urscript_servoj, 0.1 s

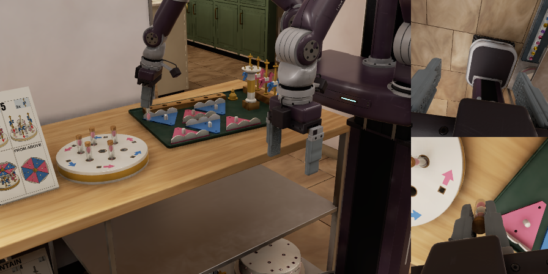R joints 49 38 27 81 -2 21 3, 376 -552 951, 12 -16 -98, -76 -65 1, 17. L joints -3 19 26 98 0 37 3, 440 167 1043, 0 0 -100, 0 -100 0, 94. Torso joints 799. Base. Camera 1074 770 1466, -53 -75 -40, -81 58 -2
servoj([0.8486, 0.6713, 0.4778, 1.4197, -0.0366, 0.3659, 0.0492]) # right
rq_move(209) # right
servoj([-0.0548, 0.3257, 0.4519, 1.7107, -0.0027, 0.6536, 0.0568]) # left
rq_move(0) # left
set_torso([0.799])
set_base([0.000, 0.000, 0.0000])

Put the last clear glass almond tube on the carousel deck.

servoj([0.7242, 0.7692, 0.4412, 1.3158, -0.0096, 0.4065, 0.0191]) # right
rq_move(231) # right
servoj([-0.0544, 0.3253, 0.4520, 1.7112, -0.0014, 0.6539, 0.0554]) # left
set_base([0.000, 0.000, -0.0001])
